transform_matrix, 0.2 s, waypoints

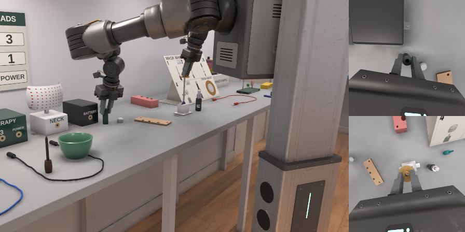R 628 41 204, 25 17 -95, 53 -85 -1, 19. L 556 444 59, 32 12 -94, 35 -94 0, 23. Base. Camera -790 690 403, 89 -38 -26, -38 -92 4
right matrix: 0.812 0.527 0.250 0.628 0.500 -0.850 0.166 0.041 0.300 -0.010 -0.954 0.204; gripper: 0.019
left matrix: 0.880 0.351 0.321 0.556 0.329 -0.936 0.122 0.444 0.343 -0.001 -0.939 0.059; gripper: 0.023
base: 0.000 0.000 0.000

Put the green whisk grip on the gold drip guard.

right matrix: 0.811 0.527 0.255 0.629 0.503 -0.850 0.155 0.040 0.299 0.002 -0.954 0.197; gripper: 0.000
left matrix: 0.877 0.350 0.328 0.556 0.326 -0.937 0.127 0.444 0.352 -0.004 -0.936 0.057; gripper: 0.000
